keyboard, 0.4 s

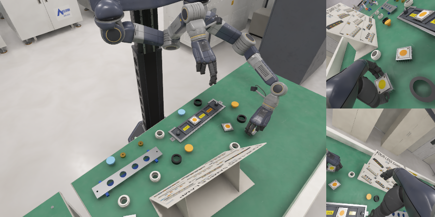R 157 529 703, 0 100 0, 38 0 -93, 96, tips 15 -12 123, 23 106 124, 6 106 125, -10 41 66, -21 39 59. L 431 873 682, 0 100 0, 70 0 71, 45, tips 15 -17 124, 23 -77 125, 6 -77 125, -10 -42 56, -22 -42 51. Base. Camera 906, -2 72 69, 100 3 0

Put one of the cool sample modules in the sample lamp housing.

L> r31 w1 x14
